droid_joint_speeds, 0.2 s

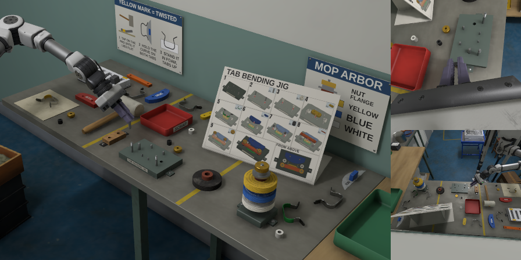R joints -43 105 94 121 100 37 -30, 715 -262 915, 36 -61 -71, -86 -52 1, 9. Torso joints 568. Base. Camera -86 -1633 1816, 54 67 -52, 79 -62 2

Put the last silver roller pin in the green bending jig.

[0.66, -0.15, 0.06, -0.53, -0.30, -0.01, 0.57, 1.00, 0.000, 0.000, 0.000, 0.00]
